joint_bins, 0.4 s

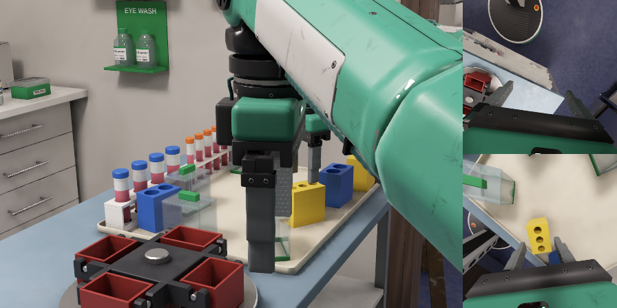R joints 78 77 -81 131 -94 90 14, 413 -346 967, 0 -1 -100, 65 -76 0, 60. L joints 106 74 -80 133 -69 105 -118, 379 327 1133, 0 0 -100, 0 100 0, 110. Torso joints 638. Base. Camera 306 843 1354, 20 -94 -28, -98 -20 -2

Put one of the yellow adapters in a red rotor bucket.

119 127 123 127 117 119 131 138 128 128 128 128 128 128 128 255 128 128 128 128
